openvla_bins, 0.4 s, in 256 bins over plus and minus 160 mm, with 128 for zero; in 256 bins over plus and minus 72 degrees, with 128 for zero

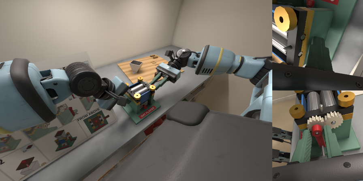R 87 -24 439, -72 68 -12, -61 -54 58, 24. L -38 45 398, 46 35 82, -65 76 4, 0. Base. Head -42 44. Camera 385, 0 -72 -69

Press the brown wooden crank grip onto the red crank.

131 126 130 128 128 128 74 128 128 128 128 128 128 0 128 128 128 128 128
